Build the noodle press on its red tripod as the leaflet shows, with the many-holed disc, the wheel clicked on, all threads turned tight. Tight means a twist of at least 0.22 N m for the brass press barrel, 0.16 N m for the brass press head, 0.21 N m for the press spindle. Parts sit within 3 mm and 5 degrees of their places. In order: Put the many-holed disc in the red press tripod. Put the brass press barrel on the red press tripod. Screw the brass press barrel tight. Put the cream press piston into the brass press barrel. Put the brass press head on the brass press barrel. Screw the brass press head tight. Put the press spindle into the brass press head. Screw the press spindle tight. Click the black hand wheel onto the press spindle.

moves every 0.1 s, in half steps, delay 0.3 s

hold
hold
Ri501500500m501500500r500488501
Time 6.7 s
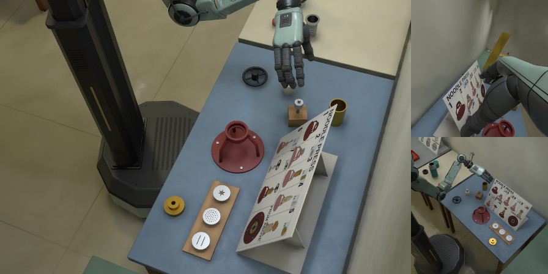C557 R545758469529587460462472412115t519487648i527625649m505626650r484626645e463760539

Ri502500500m502500500r500451492
Ri503500500m502500500r502430465
Rm502500500r503442438
Rr503474446
Rr501495471
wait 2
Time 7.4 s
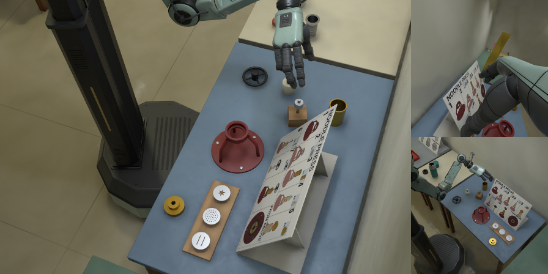C557 R545758469529587460462472412115t519487647i530625649m508626650r486549596e463760539

Rr500500499 B499500496
B497500487
B495500475
B492500463
R497500497 B490500453
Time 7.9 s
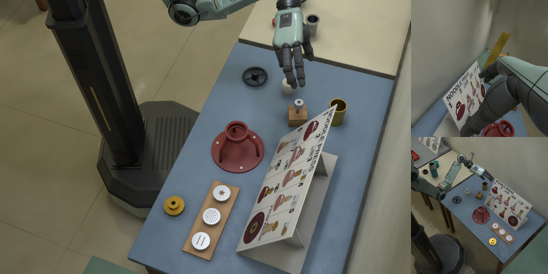C557 R545758467528587460461472412115t519487647i530625649m508626650r487548580e463760538

B488501447
R496500498 B487501443
B487501443
B488501445
B489501450
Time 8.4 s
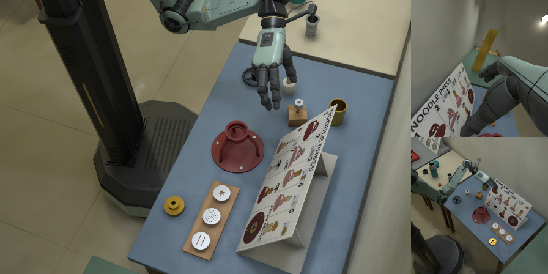C557 R523759445521587456447472420115t519487647i530625649m508626650r487548580e453760528

B491500457
B493500467
R504500502 B495500478
B498500491
R504498502
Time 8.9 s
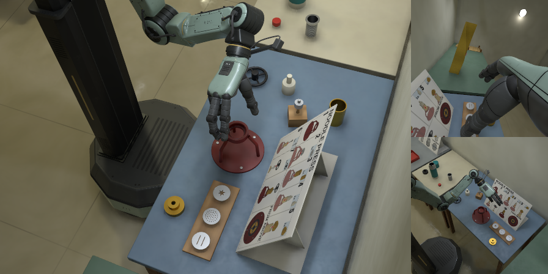C557 R494758425513587452433472431115t519487647i530625649m508626650r487548580e443760520

R504500502
hold
hold
hold
R490516487496482505500t500503501i500494501m500497500
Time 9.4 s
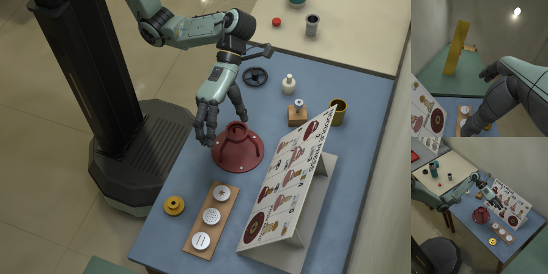C557 R491758423511587452431472433115t519487647i530625649m508626650r487548580e442760519

R483536475490464509500t500506501i500491501m500493500
R473548466489456510500t500509501i500489500m500491500
R470556463491450511500t500510500i500490500m500490500
R471564461494446513500t500510500i500490500m500490500
R473572462500448515500t500510500i500490500m500489500
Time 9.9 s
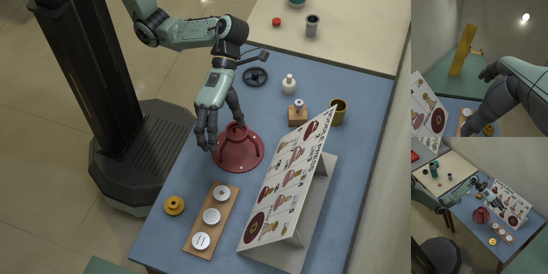C557 R489764419516586451445466423108t520492649i530617650m508621650r487548580e432764524

R476576465505452518500t500511500i500496500m500489500
R478576466509456519500t500505500i500496500m500495500
R480580467515460520500t500504500i500497500m500495500
R482584466521462522500t500501500i501500500m500499500
R486590468524462526500t500515499i500494500m500492499r500500498
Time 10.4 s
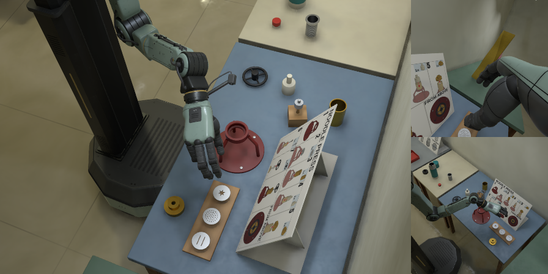C557 R482783409523590462493463407077t520508649i530604650m508604650r487548580e420767527

R486594468526462526500t500502500i500499500m500498500r501500500
R487592470524466526500t500509500i499494500m500495500r500500499
R489586475521470522500t500495501i500501500m500502501r500500501
R492576483515478515500t500496500m500502500
R495564491508488508500
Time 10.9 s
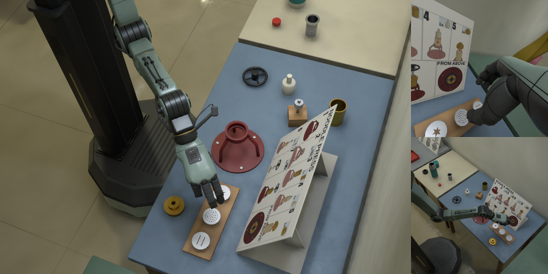C557 R477809401510599490534487407063t520516649i531599650m508598650r487548579e423762510

R497542497
R498516499i500501500
hold
hold
R500504500
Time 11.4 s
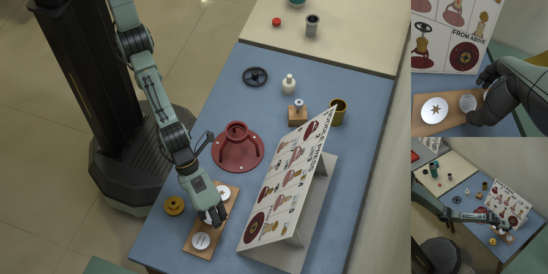C557 R475826398500600500547500412068t519512649i531599650m508600650r487548580e425758502

R500522500
R499540497
R497548497
R498546499
R500538500
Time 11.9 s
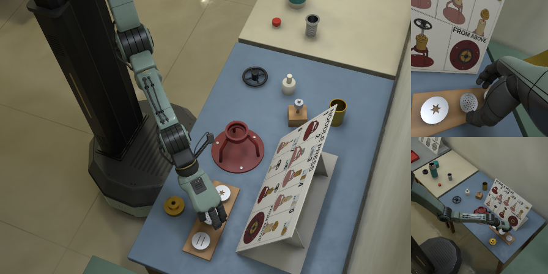C557 R475829398501600500547500412069t519512649i531600650m508600650r487548580e426757501

R500530500
R499518502
hold
hold
hold
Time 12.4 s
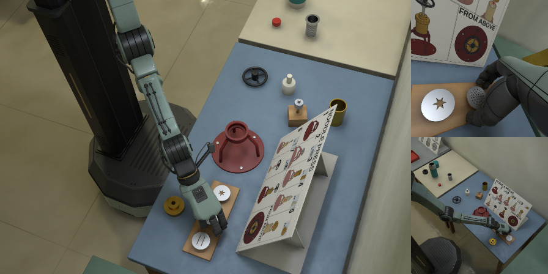C557 R475839397501600500547500412070t519511649i531600650m508600649r487548580e427755498

R498502504t500504500i500497500m500497500
R498496505t500508500i500494500m500494500
Rt500510500i500490500m500490500
R500496500t500511500i500489500m500489500
Rt500510500i500489500m500489500
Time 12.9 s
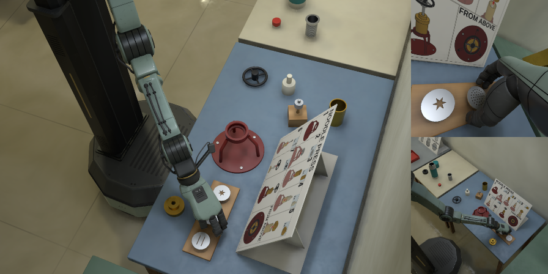C557 R475839398501600500547500412066t520514649i531599650m508599650r487548580e426756499

R500498500t500499500i500499500m500501500
Rt500503499i500499499m500501499r500500499
Rt501508499i499499499m500500499r500500496
Rt501507499m500498499
Rt501508499i499495499m500496499r500500496
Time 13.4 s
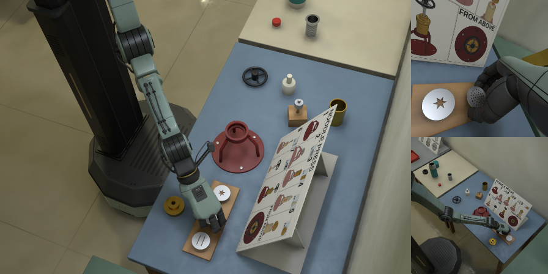C557 R475838398501600500547500412051t519520649i531589651m508590650r487548580e426756499

R500496500r500500497
R500488500r500500497
R502460505i500495500m500496500r500500497
R506436516500502500500r500501497
R514430537502506501500
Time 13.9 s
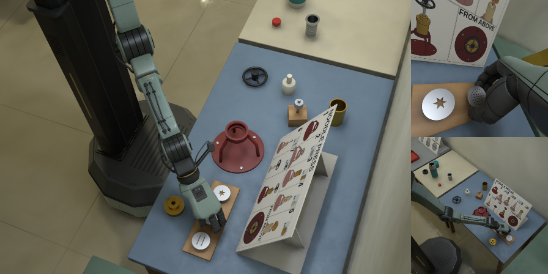C557 R475837398501600500547500412049t520522649i530590650m508590649r487548574e426757500

R522438560502508501500r500501497
R527442573500510500500
R532444582502512501500
R533448584502512501500r500502499
R532452586502512501500
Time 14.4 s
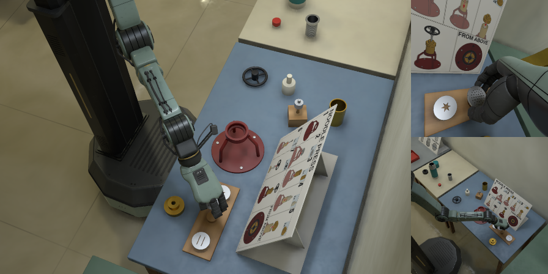C557 R478821408501600500543499410048t520522649i531589650m508589650r487550569e424763513

R533458589502512501500
R534464591502512501500
R535472594502512501500
R537478595502512501500
R536484592502512501500
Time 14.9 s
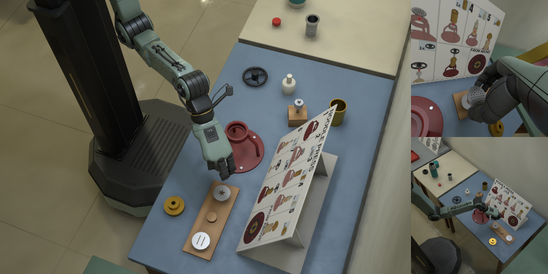C557 R487808432500600499532499405048t520522649i531589650m508589650r487552568e422767528

R533492584503512499500
R523516562503508499500
R513538534502504501500
R505534513
hold
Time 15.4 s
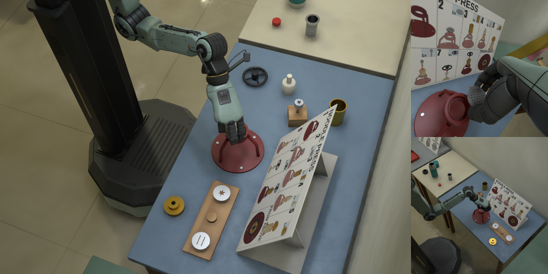C557 R496804456501600499520499402048t520522649i531589650m508589650r487552568e419768537

hold
R501498503
hold
R500506500503500499500
R500512500
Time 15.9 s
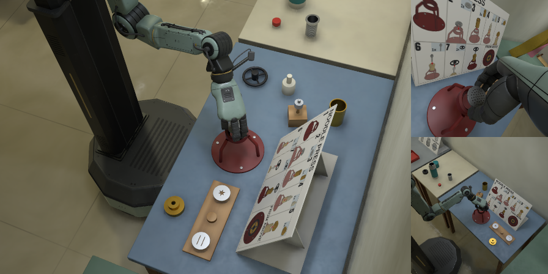C557 R497809459500600500519500402048t520522649i531589650m508589650r487552568e418768538

R501512498
R500508500
hold
hold
R500502500t501505500i500497500m500498500
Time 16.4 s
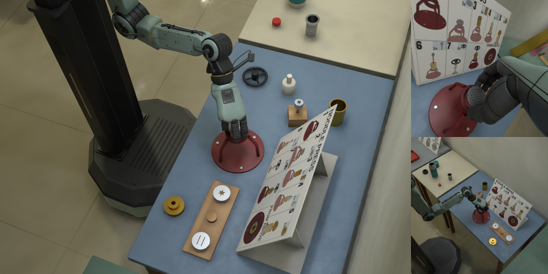C557 R497811459500600501519501402048t520522649i531589650m508589650r487552568e418768538

Rt500501500i500499500m500499500
R500504500t500499500i500501500m500501500
hold
Ri500502500m500502500
Rt500499500i500503500m500502500
Rt500496500i500506500m500506500
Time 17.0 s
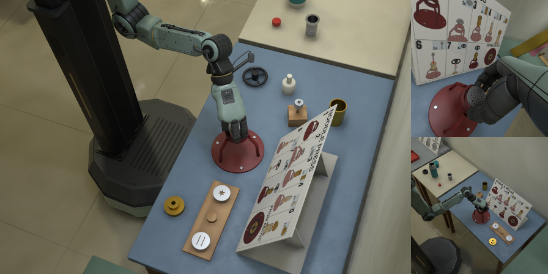C557 R497811459501600500519500402051t519519649i531589650m508589650r487552568e418768538

Rt500493500i500512500m500511500r500498505
Rt500491500i500516500m500515500r500499506
Rt500493500i500510500m500515500r500499506
Ri500503500m500507500r500499506
Ri500498500m500499500r500498505
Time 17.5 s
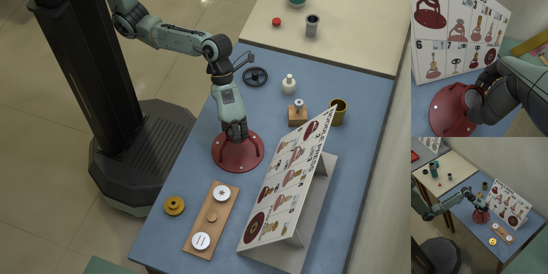C557 R497812459501600500519500402064t519514649i531598650m508596649r487550571e418768538

Rr500499504
Rm500497500
hold
hold
R500492500
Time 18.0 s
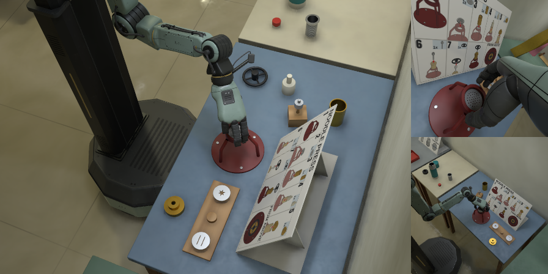C557 R497812459500600501519501402076t519509649i531603650m508604649r487549579e418768538

R500472500
R500456500
R500456500
R500466500
R500484500
R500496500
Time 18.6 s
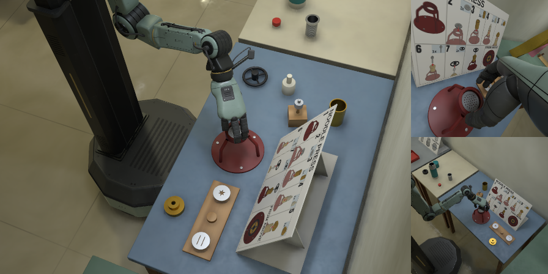C557 R497805459501600501519500402076t519509649i531603650m508604649r487549579e419768537

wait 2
Ri499501500m500499500
Rt500496501i498505501m499489497
Rt500489501i494513501m498470484
Rt500483500i493514500m499454458
Rt500483498i492515497m501464450
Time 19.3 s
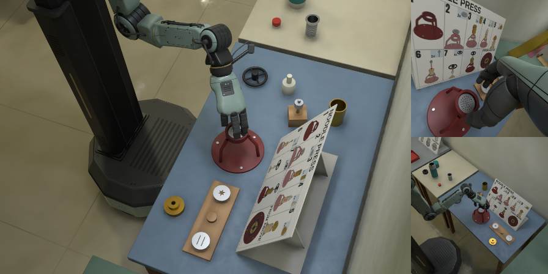C557 R497802459500600501519501402076t519509649i530604650m508603649r487549579e420768537

Rm501482465
Ri497505498
Rm501499493
Rm501500494
hold
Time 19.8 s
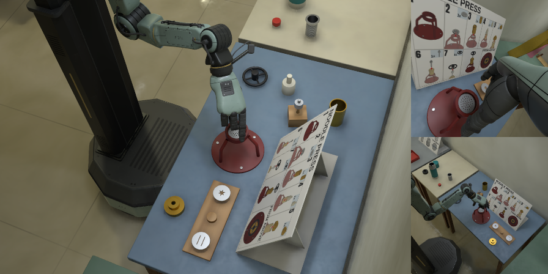C557 R497802459500600501519501402082t519488648i521624649m507553596r487549579e420768537

R508488506495494496500t500507501i499491502
R522464514485484489500t500511501i499487502
R535442520475474482500t500513501i500486501
R542430525471466476500t500511500i500488500
R547428527469462476500t500511500i500490500
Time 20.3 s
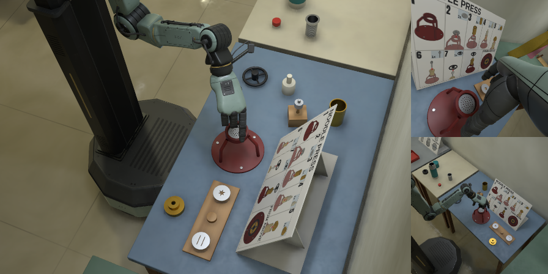C557 R499800460503600498523497403076t519491648i519620649m508552589r487549579e418768538

R552434527468460479500t500511500i500495500
R558446528468458484500t500506500i500495500
R561462529469456486500t500504500
R563476530468454493500t500502500i500496500m500500499
R565490531468454499500t500499500i500499500m499500500
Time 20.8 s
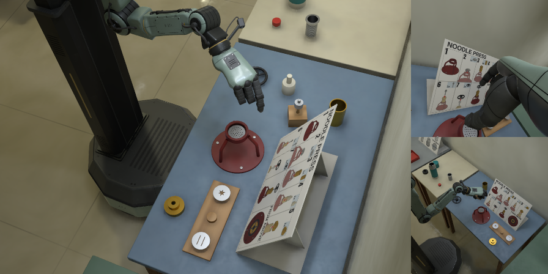C557 R513781466527593475550464421049t519510649i519603650m508552589r487549579e410769544

R568504530468456503500t500501500
R570520529470456509500i500501500m500500501
R572534530469456515500t500501500
R570544531470458519500
R570550531471460522500
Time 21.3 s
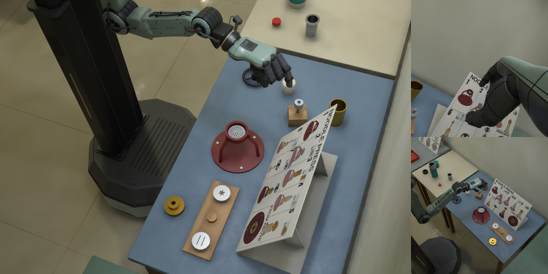C557 R531777474541583463576446463045t519511649i519600650m507552589r487549579e412769543

R572552530470460524500
R571554531470458524500
R570554531472460525500
R570554531472460525500
R570554531470460524500
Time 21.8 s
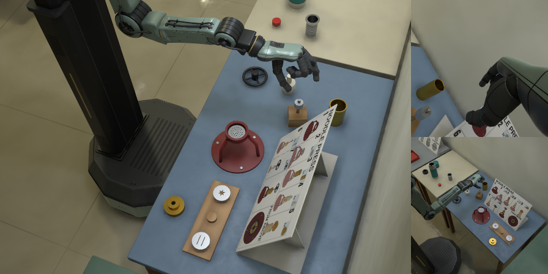C557 R551789482540579454591460511045t519512649i519600650m508552590r487549579e425767537

R567556527472462525500
R562558523475466522500
R551558514482472516500
R533556499489484510500
R518542493
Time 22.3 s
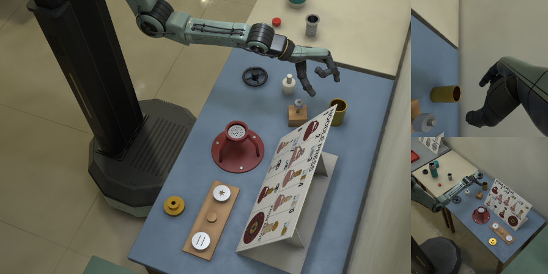C557 R570805489540574446586490551045t519512649i519600650m508552590r487549579e444761531

R506520496500498500500
R501504498500498500500
hold
hold
R503518493
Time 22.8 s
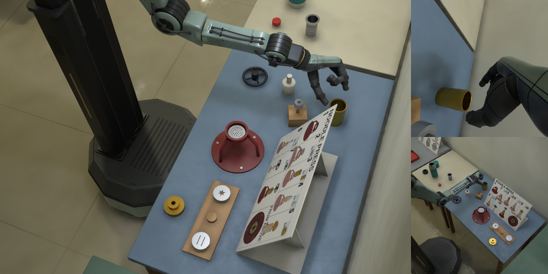C557 R577815490541573445580500560045t519512649i519600650m508552590r487549579e451758529

R506536485
R506542485
R508536486
R507532490
R505524493
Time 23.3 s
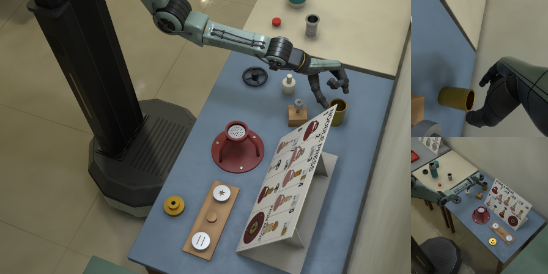C557 R578820488541573445580500560045t519512649i519600650m508552590r487549579e455756527

R502512496
R501502498
hold
hold
Rt500502500i500498500
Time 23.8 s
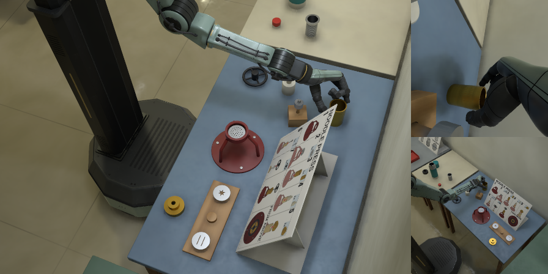C557 R579827485541573445580500560045t519512649i519600650m508552590r487549579e458754525

R502502501t500505500i500495500
Rt500509500i500491500
R501500498t500511500i500490500
Rt500511500i500489500
Rt500499500i500499500
Rt500504499i501494499m500500498r500500499
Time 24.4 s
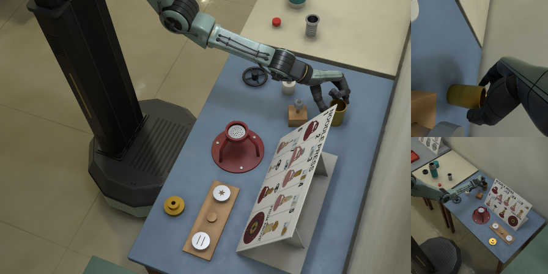C557 R580827485541573445580500560033t520520649i519592650m508552590r487549579e459753525

Rt501511498i502487498m500499496r500500496
R500496500t501516497i502484497
R499490502m500500496r500500496
R500474500t500517497i502482497m500500496r500500497
R500458500m500500496r500500497
R500454500m500500496r500501497
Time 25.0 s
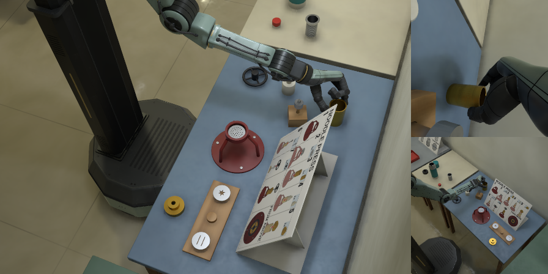C557 R580826485541573445580500560030t520521648i520590650m508552585r487549575e458754525

R497462501m500500496r500501497
R500478500
Rm500500497r500501497
hold
Rm500501498
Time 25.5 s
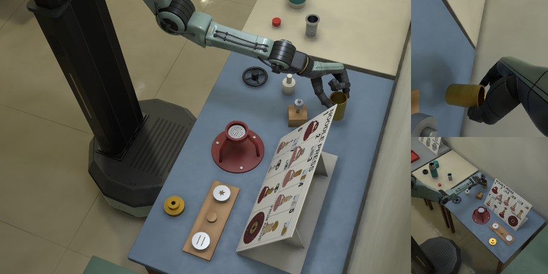C557 R579817485541573445580500560030t520522648i520589650m508552579r487550571e455755526

R499496502m500502498r499501499
R497486501e498490499
R498472499e500474500
R500458500e500462500
R499450502e499460502
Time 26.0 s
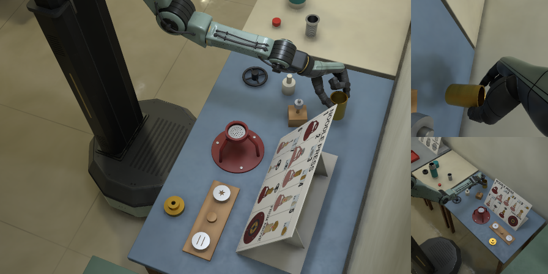C557 R579816485541573445580500560031t520522648i520589650m508554576r486551568e455755526

R499446502e497460501
R500452500e500460500
R498464499e501460498
R498478499e503462499
hold
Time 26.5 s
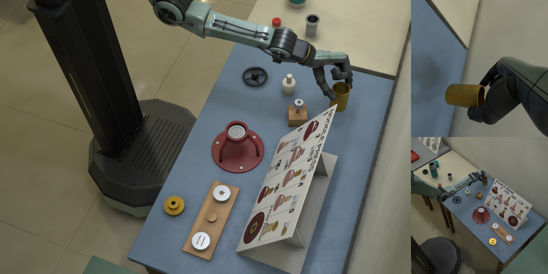C557 R580803485541573445580500560031t520522648i520589650m508554576r486552568e455744526

hold
hold
hold
hold
R468486493500496500500
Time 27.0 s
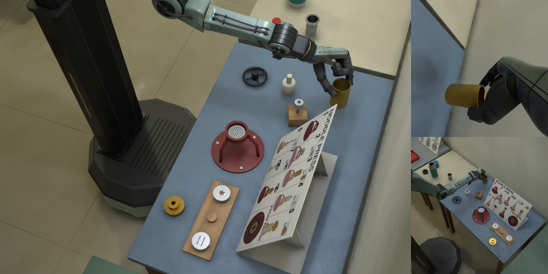C557 R579801485541573445580500560031t520522648i520589650m508554576r486552568e455739526

R436476481500494500500
R415472474500492500500
R407468472500490500500
R404468471500490500500
R404470469500492500500
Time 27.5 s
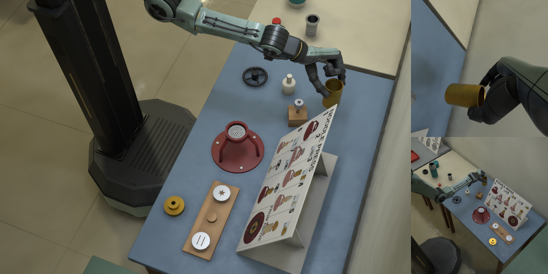C557 R568797482543573447577500563031t520522648i519589650m508554576r486552568e445744527

R404476469500492500500
R403480468499490502500
R401482467499490502500
R400486469502490501500
R400492469501490503500
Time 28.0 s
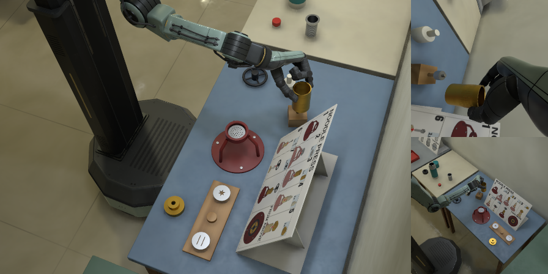C557 R542789474549572451571500570031t520522648i519589650m508554576r486552568e427749530

R401496467499492502500
R402500470499492502500
R402504470499490502500
R408508471499490502500
R417516475501492503500
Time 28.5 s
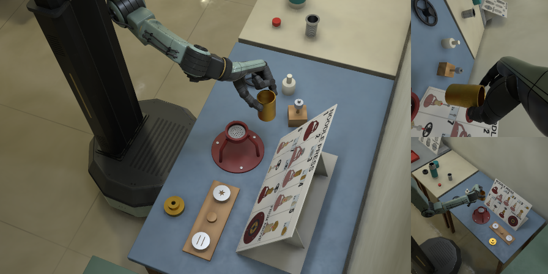C557 R515787465553572456564499577031t520522648i519589650m508554576r486552568e417751533

R446534485501496503500
R473544492
R490530498
hold
hold
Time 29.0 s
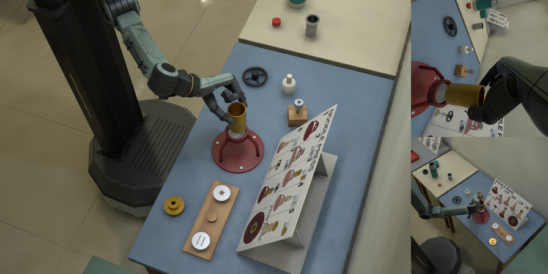C557 R497794460556573460559499581031t520522648i519589650m508554576r486552568e414751533

R497498501
hold
hold
hold
R497500501501498498500
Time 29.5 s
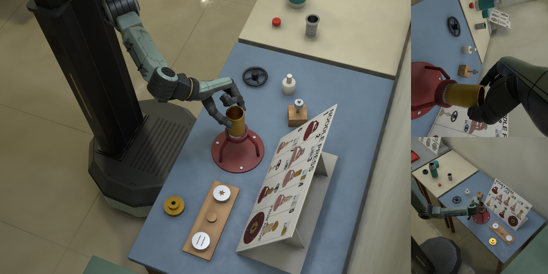C557 R496795460555573460559500581031t520522648i519589650m508554576r486552568e414751534

R496504500
R498506499501500498500
R500508500
R499510502
R499508502
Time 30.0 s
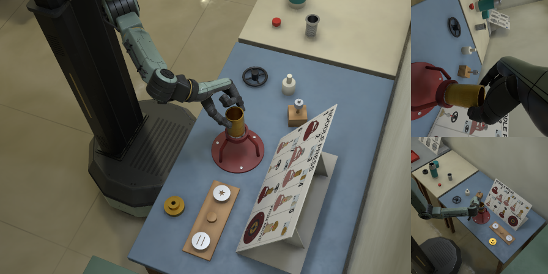C557 R496796459556573460559499581031t520522648i519589650m508554576r486552568e414751533

R497506501
R497498501
hold
hold
hold
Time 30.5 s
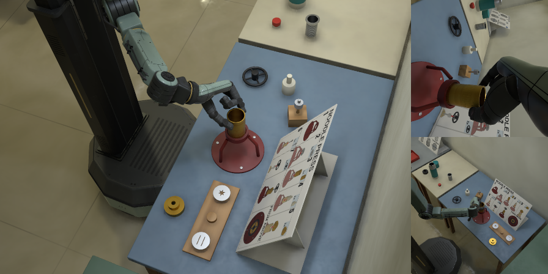C557 R496798459557572460559498581031t518522648i519590650m508554576r486552568e414751533

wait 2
R497498501
hold
R497498501
hold
Rt502515498i502484497
R499500502500512500500t501507499i501493499
R498500504499528502500t500499500i500501500
R500500504497536503500
R502500505497536501500
